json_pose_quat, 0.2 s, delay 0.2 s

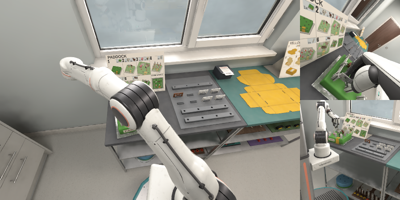R 493 434 156, -9 -13 -99, 46 -88 7, 0, tips 21 55 176, 33 75 178, 9 73 178, -14 61 79, -31 60 72. Base. Camera 18 170 743, 64 9 -76, 14 -99 0
{"arm": {"position": [0.493, 0.434, 0.156], "rotation": [0.053, 0.968, 0.236, -0.061], "gripper": 0.000, "thumb": [0.021, 0.055, 0.176], "index": [0.033, 0.075, 0.178], "middle": [0.009, 0.073, 0.178], "ring": [-0.014, 0.061, 0.079], "little": [-0.031, 0.060, 0.072]}, "base": [0.000, 0.000, 0.000]}

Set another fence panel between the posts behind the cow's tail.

{"arm": {"position": [0.487, 0.432, 0.130], "rotation": [0.045, 0.971, 0.234, -0.002], "thumb": [0.021, 0.063, 0.174], "index": [0.032, 0.072, 0.176], "middle": [0.008, 0.069, 0.175], "ring": [-0.015, 0.060, 0.080]}}
